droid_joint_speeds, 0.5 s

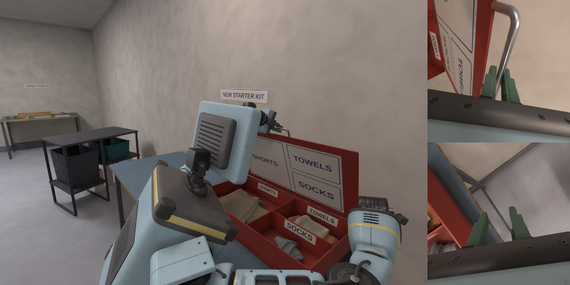R joints 130 32 -86 71 82 -86 -142, 687 -235 1014, 34 0 -94, 1 -100 1, 36. L joints 153 38 -70 94 59 -99 -30, 584 246 1360, 89 18 -42, 40 15 91, 10. Torso joints 365. Base. Camera -3 -650 1561, 27 93 -26, 96 -27 1

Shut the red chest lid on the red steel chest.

[-0.01, 0.00, 0.00, 0.00, 0.00, 0.01, 0.00, 0.67, 0.01, 0.08, 0.05, 0.25, 0.33, -0.14, 0.23, 1.00, 0.004, 0.000, 0.000, 0.000]
